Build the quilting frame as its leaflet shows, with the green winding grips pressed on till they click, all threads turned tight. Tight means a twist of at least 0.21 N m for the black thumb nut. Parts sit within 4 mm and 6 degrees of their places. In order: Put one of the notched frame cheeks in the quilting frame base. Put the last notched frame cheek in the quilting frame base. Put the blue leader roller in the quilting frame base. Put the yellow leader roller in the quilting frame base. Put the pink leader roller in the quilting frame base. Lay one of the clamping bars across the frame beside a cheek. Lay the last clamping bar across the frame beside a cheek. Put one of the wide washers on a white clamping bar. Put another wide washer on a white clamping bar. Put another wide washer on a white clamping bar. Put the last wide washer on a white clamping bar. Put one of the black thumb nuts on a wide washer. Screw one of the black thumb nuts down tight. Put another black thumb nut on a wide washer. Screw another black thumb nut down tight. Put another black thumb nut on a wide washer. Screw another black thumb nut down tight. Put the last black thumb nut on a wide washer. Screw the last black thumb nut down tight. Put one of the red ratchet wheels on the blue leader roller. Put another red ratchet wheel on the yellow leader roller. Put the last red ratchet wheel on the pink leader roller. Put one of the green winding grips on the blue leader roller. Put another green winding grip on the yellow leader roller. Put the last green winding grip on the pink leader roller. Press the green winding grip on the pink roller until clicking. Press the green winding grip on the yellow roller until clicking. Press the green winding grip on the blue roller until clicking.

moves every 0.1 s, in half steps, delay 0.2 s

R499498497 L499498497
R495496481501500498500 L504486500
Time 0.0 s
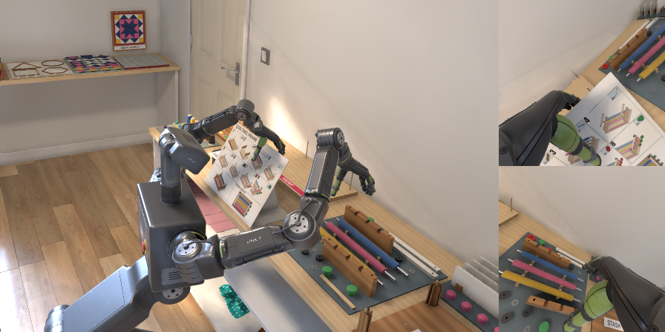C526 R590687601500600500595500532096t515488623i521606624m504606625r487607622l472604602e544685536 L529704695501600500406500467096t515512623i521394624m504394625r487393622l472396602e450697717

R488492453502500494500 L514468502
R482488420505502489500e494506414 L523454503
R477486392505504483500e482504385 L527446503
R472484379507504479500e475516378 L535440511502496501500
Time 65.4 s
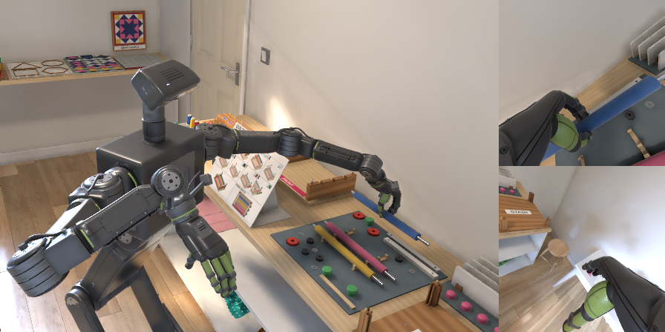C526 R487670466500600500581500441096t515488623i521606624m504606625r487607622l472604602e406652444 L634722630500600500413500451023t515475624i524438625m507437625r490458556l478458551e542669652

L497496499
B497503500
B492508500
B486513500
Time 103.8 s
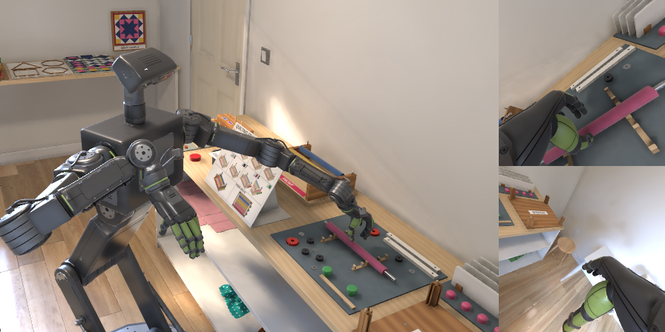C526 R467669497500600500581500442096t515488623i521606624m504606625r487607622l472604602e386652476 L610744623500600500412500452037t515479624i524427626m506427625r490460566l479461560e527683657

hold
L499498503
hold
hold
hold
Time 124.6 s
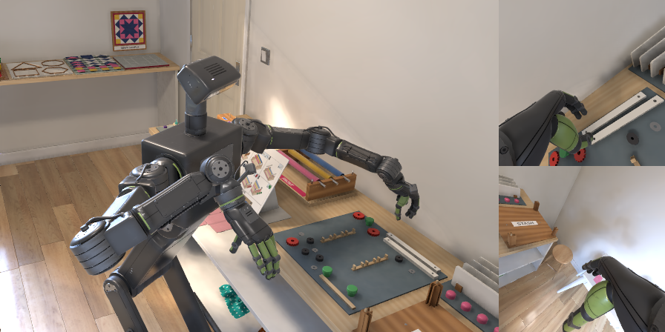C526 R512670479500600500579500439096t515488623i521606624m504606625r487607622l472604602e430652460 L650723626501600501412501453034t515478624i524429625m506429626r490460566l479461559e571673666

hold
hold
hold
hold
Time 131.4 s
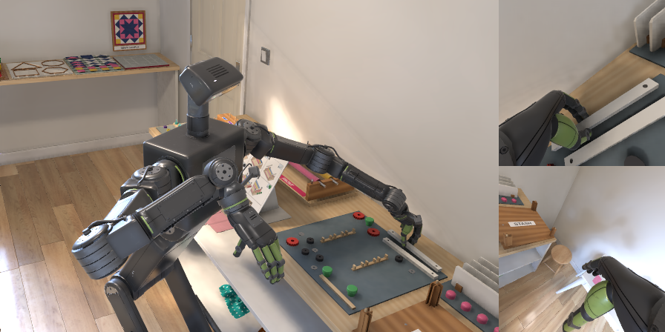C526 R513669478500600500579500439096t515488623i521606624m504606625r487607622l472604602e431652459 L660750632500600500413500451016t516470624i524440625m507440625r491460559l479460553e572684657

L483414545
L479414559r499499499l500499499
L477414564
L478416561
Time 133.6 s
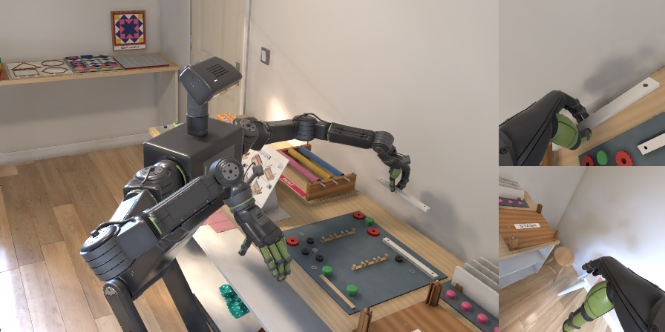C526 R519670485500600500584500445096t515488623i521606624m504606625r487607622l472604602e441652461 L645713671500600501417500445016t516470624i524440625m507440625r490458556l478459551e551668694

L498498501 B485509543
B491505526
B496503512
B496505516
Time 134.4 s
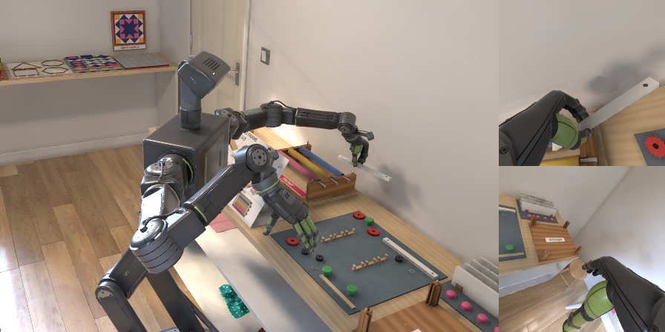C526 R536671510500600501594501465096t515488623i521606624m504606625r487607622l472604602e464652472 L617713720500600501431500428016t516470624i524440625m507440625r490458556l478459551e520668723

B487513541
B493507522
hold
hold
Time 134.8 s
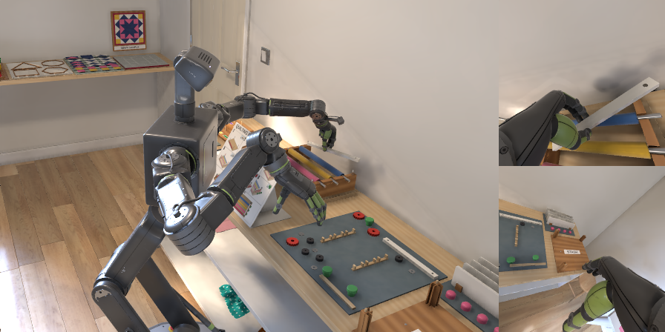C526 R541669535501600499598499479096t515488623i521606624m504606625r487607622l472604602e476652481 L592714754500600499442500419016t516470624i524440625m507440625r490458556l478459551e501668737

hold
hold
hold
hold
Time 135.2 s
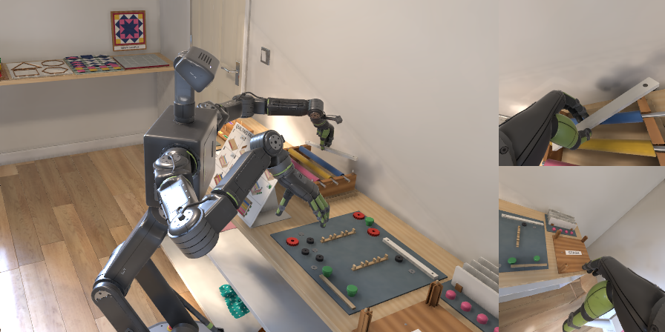C526 R543670531500600500598500479096t515488623i521606624m504606625r487607622l472604602e477652481 L594713751500600500442500419016t516470624i524440625m507440625r490458556l478459551e502668736

hold
hold
L496496498500498500500
L483500515500488500500
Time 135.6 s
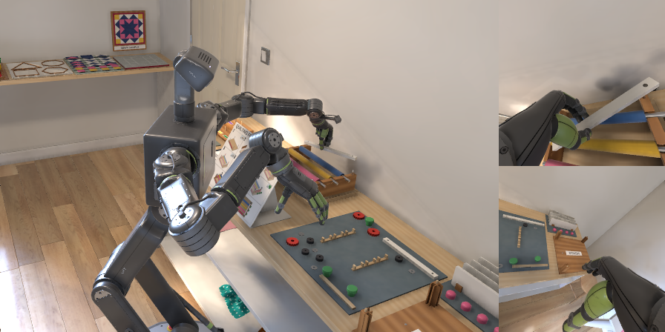C526 R542669533500600500598500479096t515488623i521606624m504606625r487607622l472604602e477652481 L593713753500600500442500419016t516470624i524440625m507440625r490458556l478459551e501668737

L465504536500474500500
L446508554500458500500
L433512569500446500500
L425514575502440500500i499504499m499508497r500499500
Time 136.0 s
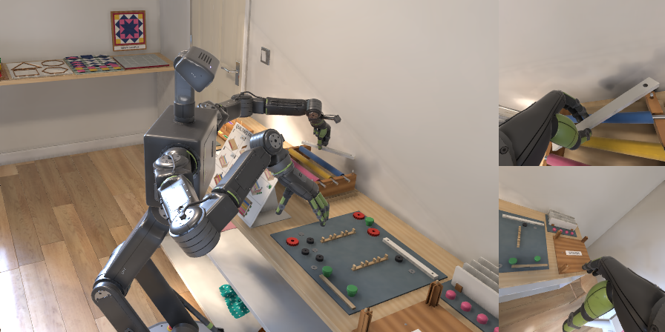C526 R542670533500600500598500479096t515488623i521606624m504606625r487607622l472604602e477652481 L590714756500600500450500413016t516470624i524440625m507440625r490458556l478459551e500668737

R498498498 L421512579502436500500
L419510582500436502500
L421506581500438502500
L425508575500440500500
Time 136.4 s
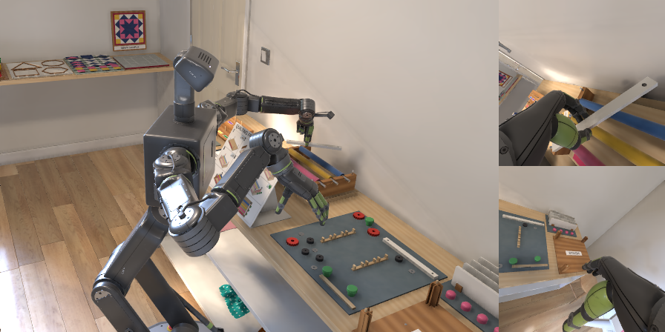C526 R542669533500600500598500479096t515488623i521606624m504606625r487607622l472604602e477652481 L572718774501600500498500400016t516470624i524439625m506440625r490457556l478459551e494666740

L433512565500444500500
L452518544502458502500
L473520523502472502500
L488512509502484500500
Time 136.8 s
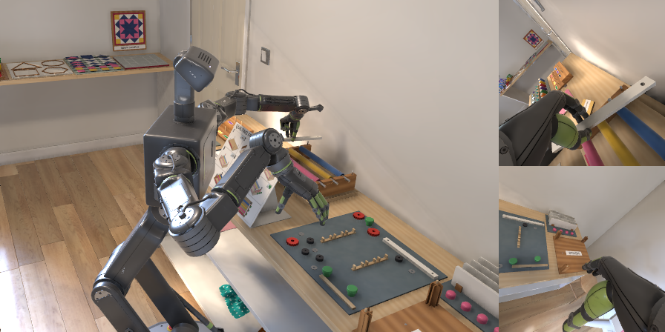C526 R542669533500600500598500479096t515488623i521606624m504606625r487607622l472604602e477652481 L557721790500600499540499408016t516470624i524439625m506440625r490457556l478459551e496667739

hold
hold
hold
hold
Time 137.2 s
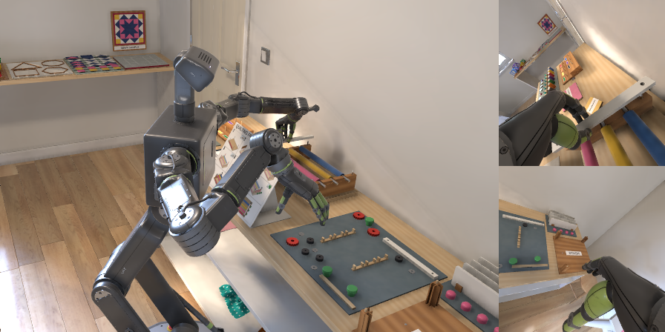C526 R542669533500600500598500479096t515488623i521606624m504606625r487607622l472604602e477652481 L555724792500600500549500413016t516470624i524439625m506440625r490457556l478459551e497669738

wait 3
Lt499489497
hold
hold
L492502498502502498500
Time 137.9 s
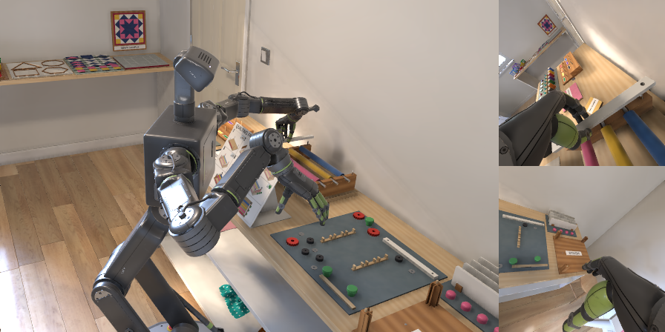C526 R542669533500600500598500479096t515488623i521606624m504606625r487607622l472604602e477652481 L555724792500600500549500413016t516470624i524439625m506440625r490457556l478459551e497669738

L488506497502506496500
L484508497504506494500
L484508497504506494500
L488506497
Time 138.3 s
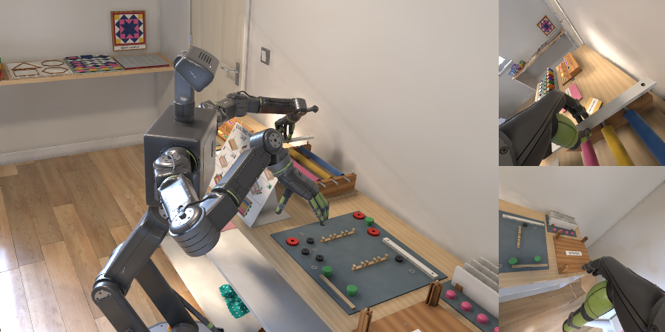C526 R542669533500600500598500479096t515488623i521606624m504606625r487607622l472604602e477652481 L554725792502600501546500411016t516470624i524439625m506440625r490457556l478459551e493667740

hold
hold
hold
hold
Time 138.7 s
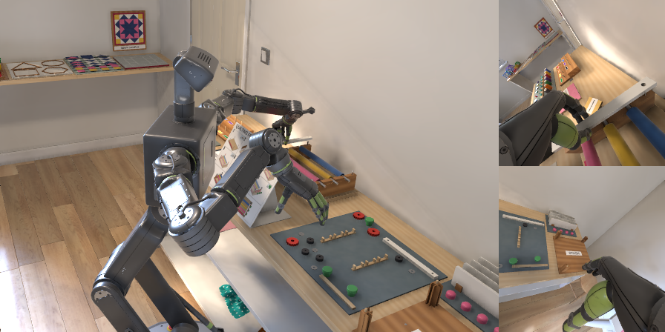C526 R542669533500600500598500479096t515488623i521606624m504606625r487607622l472604602e477652481 L552726792504600503544501410016t516470624i524439625m506440625r490457556l478459551e490666741

hold
hold
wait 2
L496498494502498500500
L496498492
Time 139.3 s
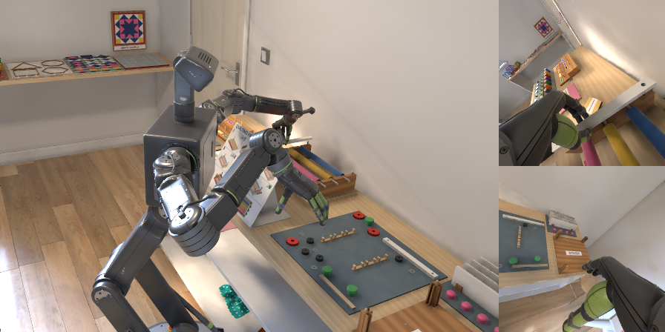C526 R542669533500600500598500479096t515488623i521606624m504606625r487607622l472604602e477652481 L552726792504600503545501410016t516470624i524439625m506440625r490457556l478459551e490666741

L496498494502498500500
L496496496
hold
hold
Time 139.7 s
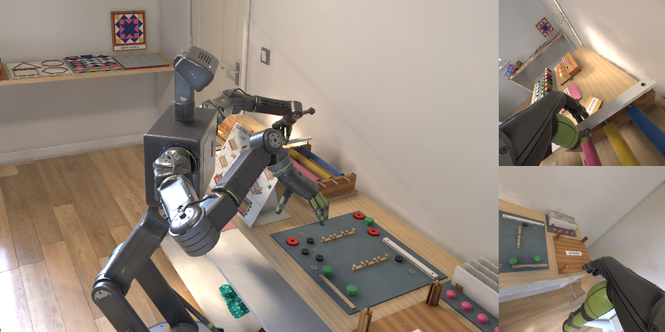C526 R542669533500600500598500479096t515488623i521606624m504606625r487607622l472604602e477652481 L552727791504600504546502411016t516470624i524439625m506440625r490457556l478459551e490666741

hold
L500500500
L500504502
L498504504
L496504504
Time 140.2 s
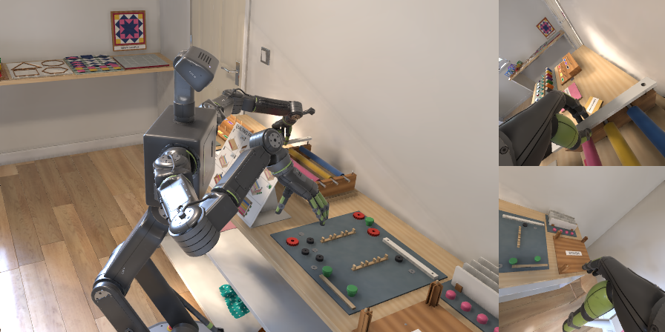C526 R542669533500600500598500479096t515488623i521606624m504606625r487607622l472604602e477652481 L552727791504600504546502411016t516470624i524439625m506440625r490457556l478459551e491666741

L498506500
L498506500
L498504502
L498504502
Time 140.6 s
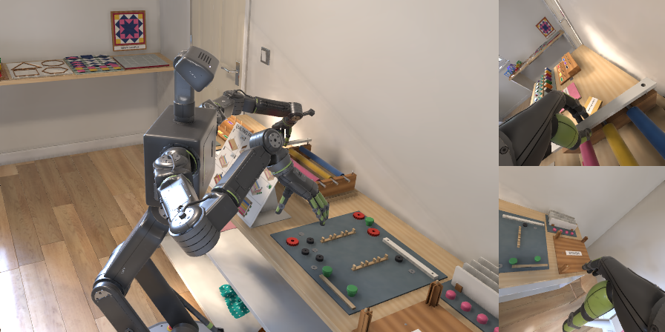C526 R542669533500600500598500479096t515488623i521606624m504606625r487607622l472604602e477652481 L552728792504600504546502411016t516470624i524440625m506441625r490457556l478459551e491667741

L498504502
hold
L500506498
L502506494
L502506492
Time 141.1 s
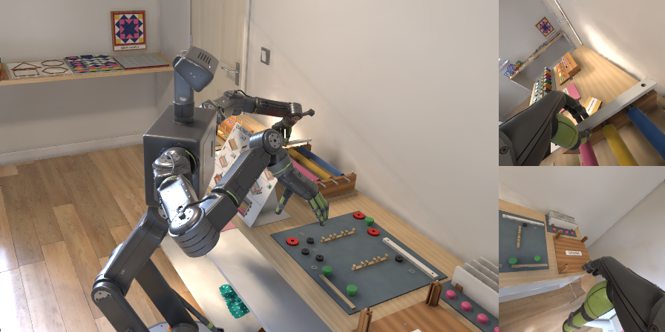C526 R542669533500600500598500479096t515488623i521606624m504606625r487607622l472604602e477652481 L552729792504600504546502411016t515471624i524440625m506441625r490457556l478459551e491667741

L502506494500500502500
hold
hold
L500506496
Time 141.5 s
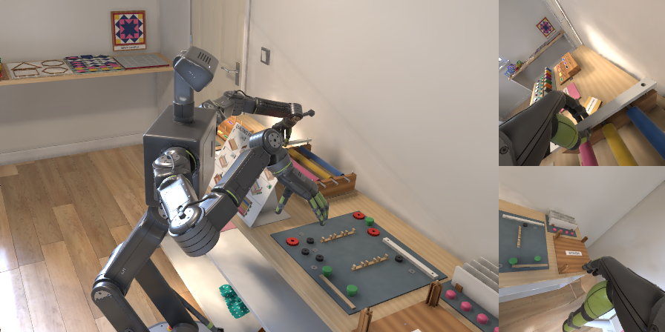C526 R542669533500600500598500479096t515488623i521606624m504606625r487607622l472604602e477652481 L552729792503600505546503411015t515471624i524440625m506441625r490457556l478459551e492667741

L498508498
L498512500
L498514498
L498512498
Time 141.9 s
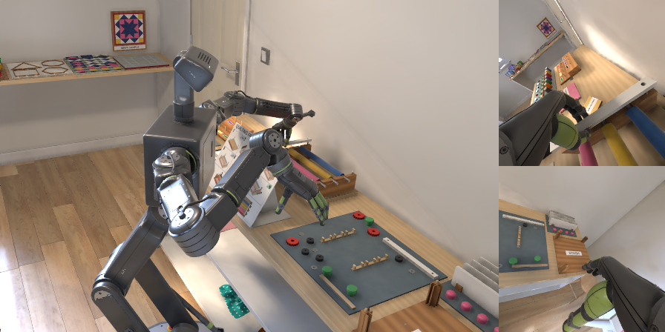C526 R542669533500600500598500479096t515488623i521606624m504606625r487607622l472604602e477652481 L552730792503600505546503411016t515471624i524440625m506441625r490457556l478459551e492668740

L500512498
L498508500t501493498i500503499m500502500
L498506498t501496499i500503499
L498504498t500500501i500501500m500498501
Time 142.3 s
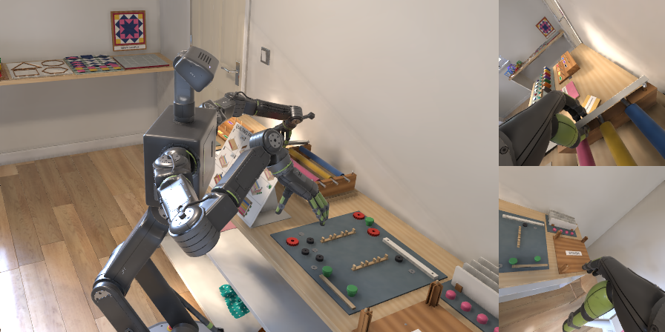C526 R542669533500600500598500479096t515488623i521606624m504606625r487607622l472604602e477652481 L552733792503600504546502411001t515461622i523443625m506447622r490457556l478459551e492669740

L498504498t500504502m500498501r500500501l500500501
Lt500503502r500501502
Lt500502501i500501500m500500501l500501502
Lt499500500m500501500r500501502
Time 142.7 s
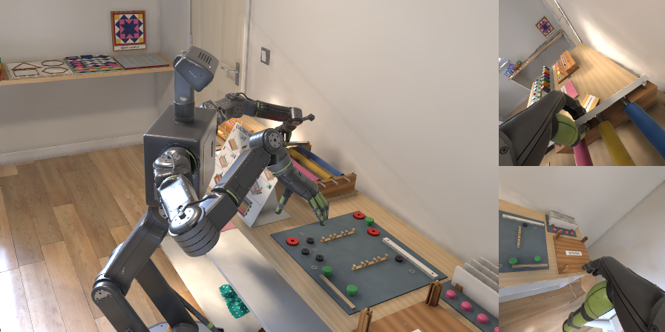C526 R542669533500600500598500479096t515488623i521606624m504606625r487607622l472604602e477652481 L552734792503600504546503411001t516460623i523444625m506446624r490457557l478459552e493669740

Lt500499500i500502500r500500501
Lt500498499
Lt500502500i500498500m500497500r500500501l501500501
Lt500510501i500492500m501490501r500500502l501501504
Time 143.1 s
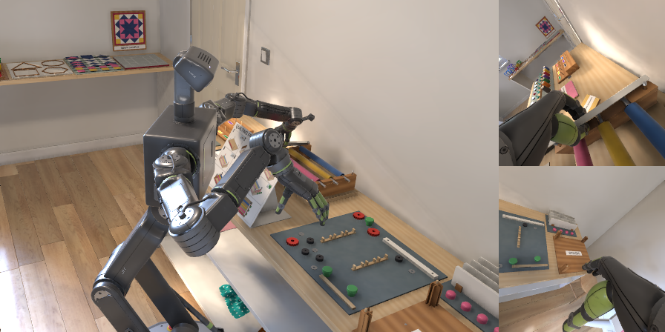C526 R542669533500600500598500479096t515488623i521606624m504606625r487607622l472604602e477652481 L552734792503600504546503411000t516461623i524444625m506446624r490458559l478460553e493669740

L498500498t499515502i501487501m501485502r500503504l500501503
Lt499516502i500489500m500487501r500502504
Lt499515502i500494500r500502504l500500502
Lt500507501
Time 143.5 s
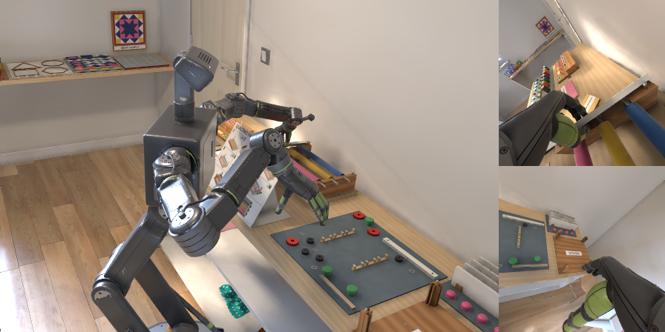C526 R542669533500600500598500479096t515488623i521606624m504606625r487607622l472604602e477652481 L552734792503600505546503411017t516467623i524435625m507435625r490460562l478461556e493669740

Lt500501500r500500502
Lt500498500l500500502
Lr500499501
hold
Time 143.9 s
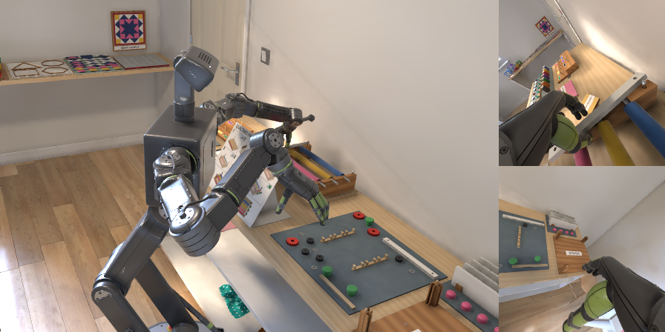C526 R542669533500600500598500479096t515488623i521606624m504606625r487607622l472604602e477652481 L552735792503600504546502411031t515477625i524431625m506431625r490461565l478460558e493669740

hold
hold
hold
hold
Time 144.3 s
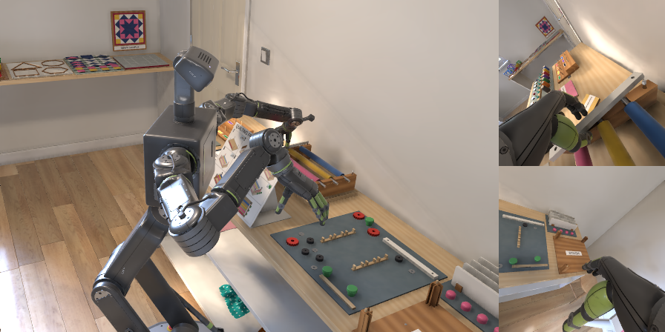C526 R542669533500600500598500479096t515488623i521606624m504606625r487607622l472604602e477652481 L552735792503600504546503411030t515476625i524431625m506431625r490460566l478461560e493669740

L498496498496496498500t500502499i500497500m500498500
L498494500490494496500t500502499
L498494502486492495500t500501500
L498494502486490495500
L498494500486490495500
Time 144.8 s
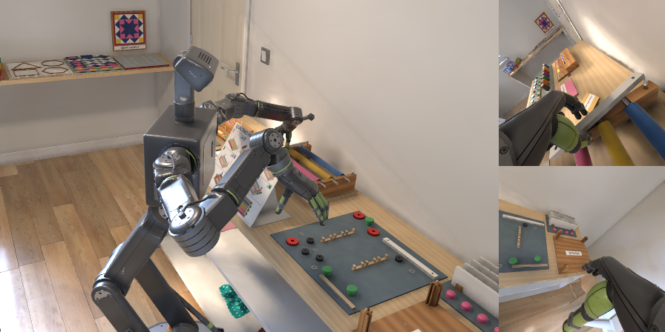C526 R542669533500600500598500479096t515488623i521606624m504606625r487607622l472604602e477652481 L552734792505600499549497413034t515477624i524429625m506429625r490460566l478461560e494670740

L498494500486490495500
L498494502486490495500
L498494502486490495500
L498494502486490497500
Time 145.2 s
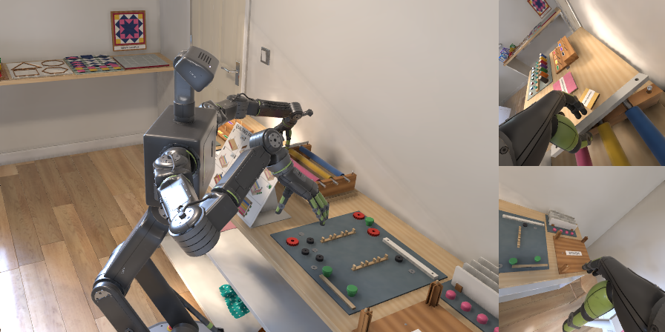C526 R542669533500600500598500479096t515488623i521606624m504606625r487607622l472604602e477652481 L552734792509599490554487417034t515477624i524429625m506429625r490460566l478461560e495670739

L498494502488490497500
L498494500488492497500
L498494500490494496500
hold
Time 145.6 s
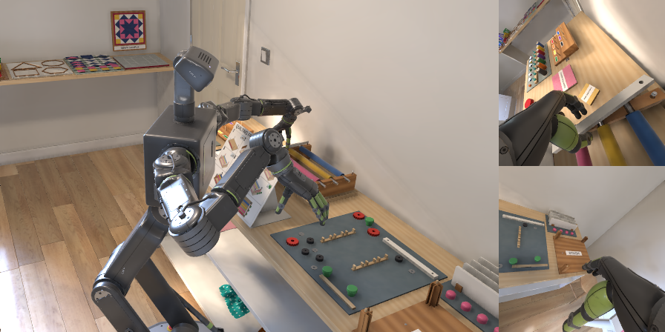C526 R542669533500600500598500479096t515488623i521606624m504606625r487607622l472604602e477652481 L553733793513597479560475424034t515477624i524429625m506429625r490460566l478461560e501671736

hold
L498498498500498500500
hold
hold
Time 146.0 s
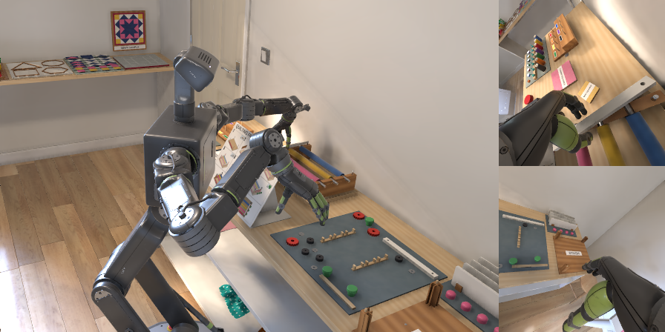C526 R542669533500600500598500479096t515488623i521606624m504606625r487607622l472604602e477652481 L553733793515596476561472426034t515477624i524429625m506429625r490460566l478461560e503671735

Lt500495500i500504500m500504500
hold
L496496498t500495500i500504500m500504500
Lt500495500i500504500m500504500
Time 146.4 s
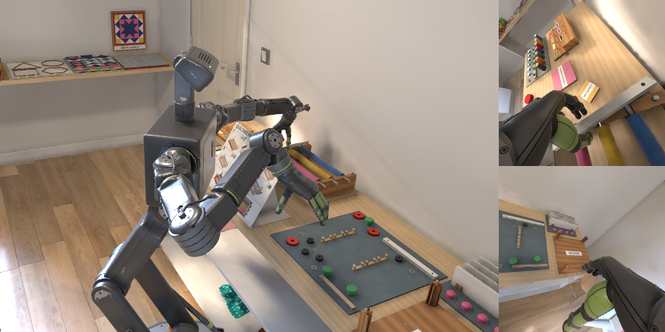C526 R542669533500600500598500479096t515488623i521606624m504606625r487607622l472604602e477652481 L553733793515596476562472427030t515475624i524430625m506430625r490460566l478461560e503672735

Lt500496500i500504500m500504500
Lt500496500i500504500m500504500
Lt500496500i500504500m500504500
Lt500501500i500499500m500505500
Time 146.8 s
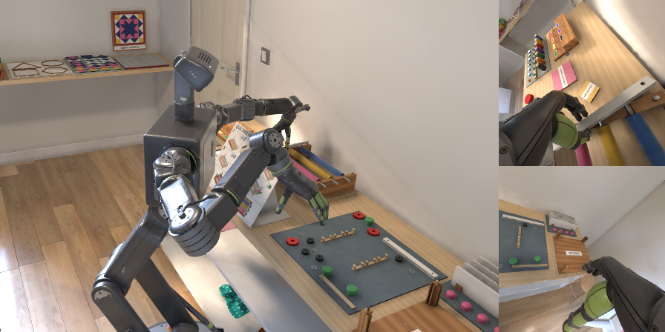C526 R542669533500600500598500479096t515488623i521606624m504606625r487607622l472604602e477652481 L553733793515596476562472427019t515469624i524435625m506435625r490460566l478461560e503671735

Lt500498499i500501500m500501500
Lt500493498i499502499m500501499r500500499l501500499
Lt501487497i499505499m500503498r500500497l501500497
hold
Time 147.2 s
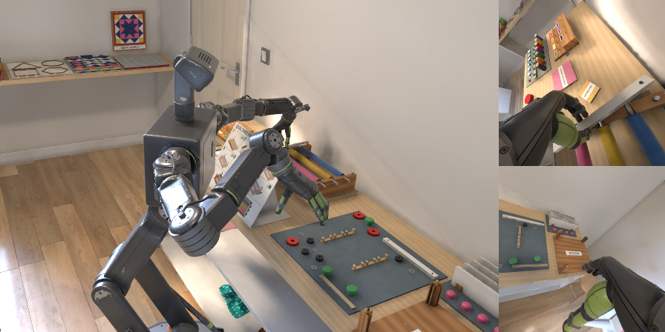C526 R542669533500600500598500479096t515488623i521606624m504606625r487607622l472604602e477652481 L553733793515596476562472427018t515470625i524436625m506437626r490460566l478461560e503671735

Lt501490497i499506499m500505498r500500497
Lr500500497l500500498
Ll500500498
Lr500500497l500499498
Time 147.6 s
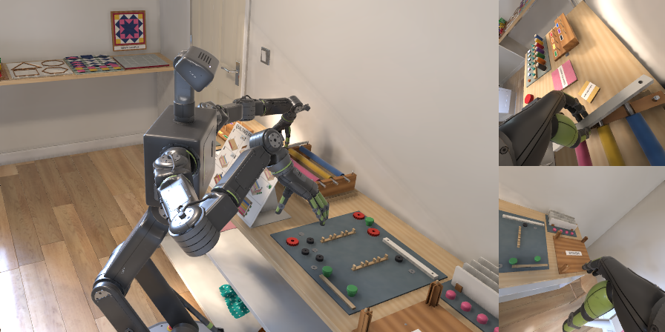C526 R542669533500600500598500479096t515488623i521606624m504606625r487607622l472604602e477652481 L553733793515596476562472427016t515467624i523436626m506437625r491460562l479460556e503671735

Lr500500497l501499498
L498496498
L498488498r499499497l500499498
L498480496
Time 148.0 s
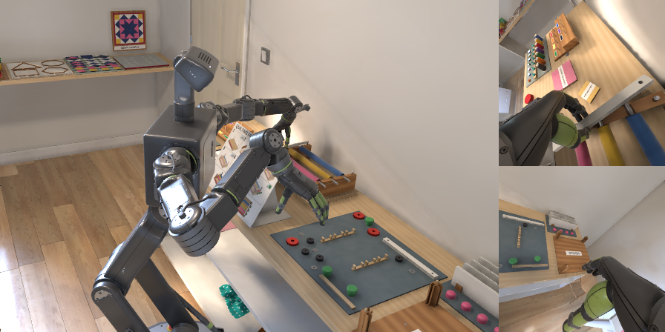C526 R542669533500600500598500479096t515488623i521606624m504606625r487607622l472604602e477652481 L553733793515596476562472427016t515467624i523436626m506437625r491460559l479459554e503671735

L498472496
L498468496r500499499l500499498
L500466496
L500466498502502500500
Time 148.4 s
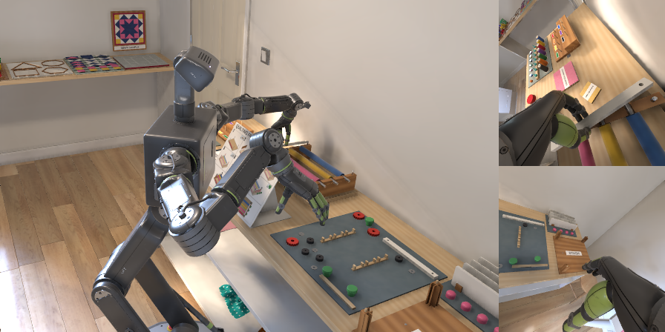C526 R542669533500600500598500479096t515488623i521606624m504606625r487607622l472604602e477652481 L553728793515596476562472427016t515467624i523436626m506437625r490459557l478458552e502670736

L498474498506504502500r500498499
L498484496512508503500
L498494494516510503500
L496500494516510503500
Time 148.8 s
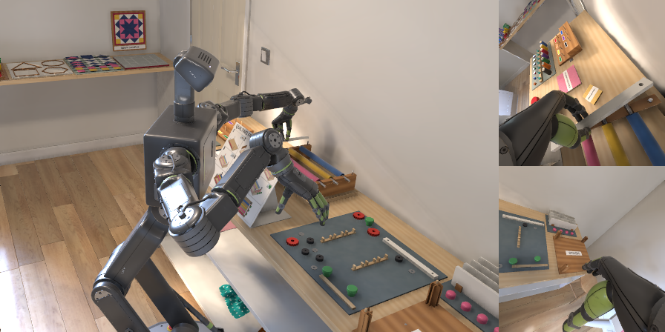C526 R542669533500600500598500479096t515488623i521606624m504606625r487607622l472604602e477652481 L553723792513597480560476423016t515467624i523436626m506437625r490457556l478458551e499668738

L498502492516510503500
L500502494516512505500
L498500494516510505500
L498500494516510503500
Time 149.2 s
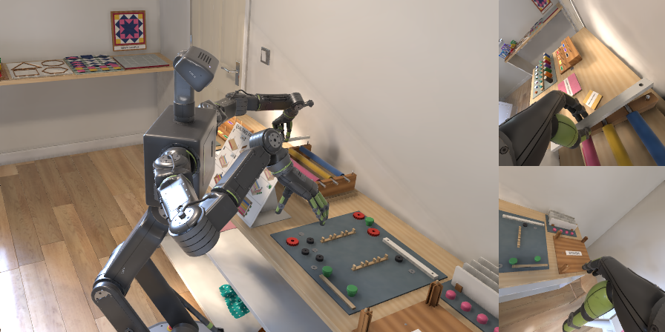C526 R542669533500600500598500479096t515488623i521606624m504606625r487607622l472604602e477652481 L553724792508599492554488417016t515467624i523436626m506437625r490457556l478458551e494667740

L498500496514508503500
L498498496512508503500
L498498496
hold
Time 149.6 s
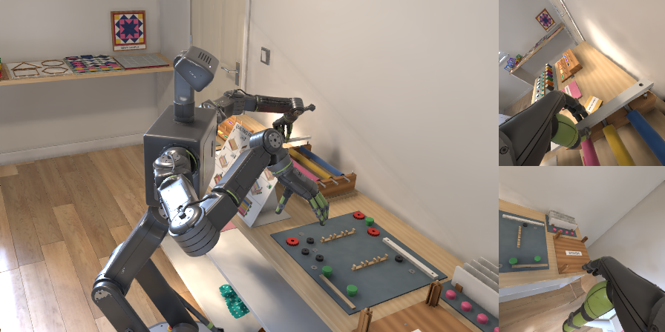C526 R542669533500600500598500479096t515488623i521606624m504606625r487607622l472604602e477652481 L553725792505600502549499413016t515468624i523436626m506437625r490457556l478458551e491666741

hold
hold
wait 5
L498500494504502500500
L498504492508504500500
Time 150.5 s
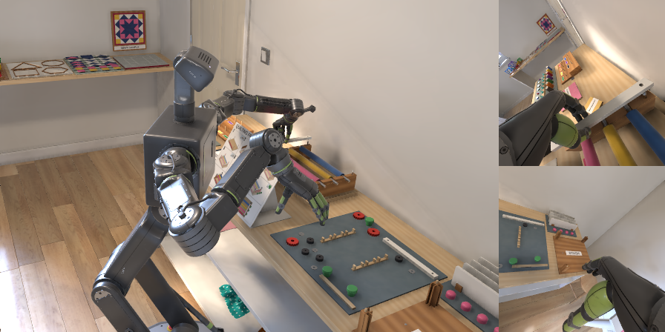C526 R542669533500600500598500479096t515488623i521606624m504606625r487607622l472604602e477652481 L553725792505600503548500412016t515468624i523436626m506437625r490457556l478458551e491666741

L496504492508504500500
L496504494506504500500t500491497i500506498
hold
hold
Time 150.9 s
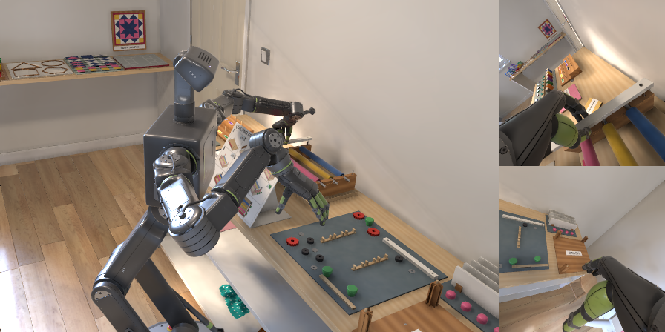C526 R542669533500600500598500479096t515488623i521606624m504606625r487607622l472604602e477652481 L553726791505600507546504411016t515468624i523436626m506437625r490457556l478458551e490666741

L498498498
hold
hold
hold
hold
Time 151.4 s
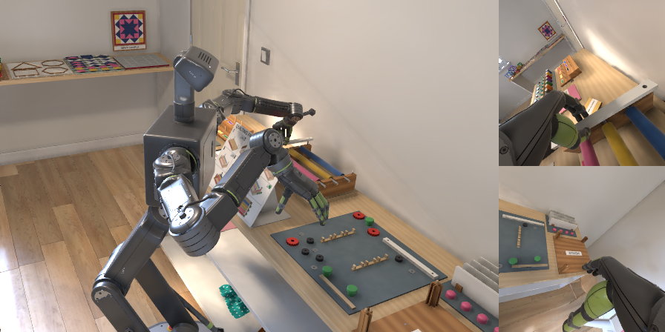C526 R542669533500600500598500479096t515488623i521606624m504606625r487607622l472604602e477652481 L553727791505600508545505411016t514468624i524437625m506437625r490457556l478458551e490666741

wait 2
L498496498500498500500
L498498498500496498500t502490498i499504499
L496498498498494498500
L496498500498494500500
hold
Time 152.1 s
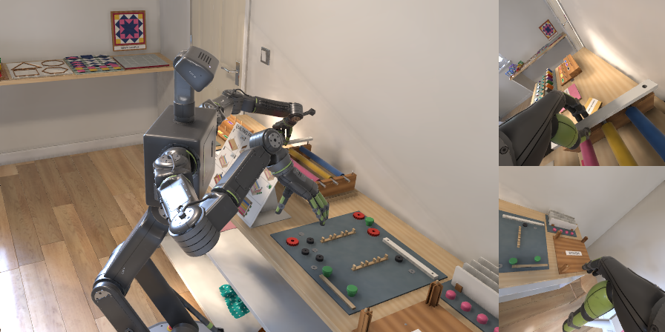C526 R542669533500600500598500479096t515488623i521606624m504606625r487607622l472604602e477652481 L553727791505600507548504412016t515468624i524437625m506437625r490457556l478458551e490666741

hold
hold
hold
L496500500500498498500
L496502502
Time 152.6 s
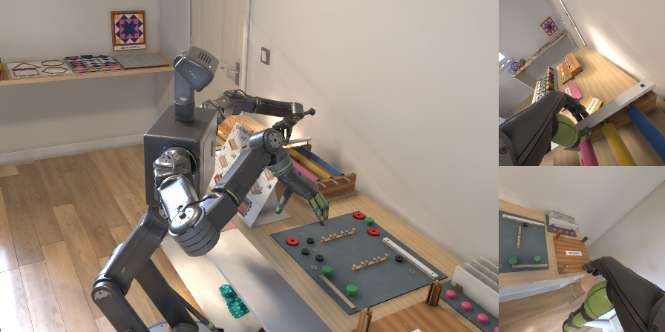C526 R542669533500600500598500479096t515488623i521606624m504606625r487607622l472604602e477652481 L553727791505600507549504413016t515468624i524437625m506437625r490457556l478458551e491667741

L498502502
L498502500
L498502500
L498502500
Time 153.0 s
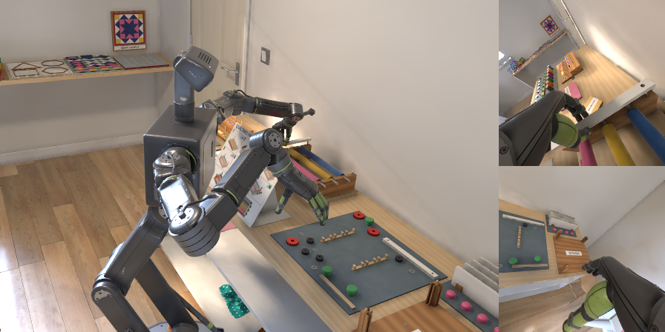C526 R542669533500600500598500479096t515488623i521606624m504606625r487607622l472604602e477652481 L552728791506600507549503413016t515468624i524437625m506437625r490457556l478458551e491667741

L498504498
L498502498
hold
hold
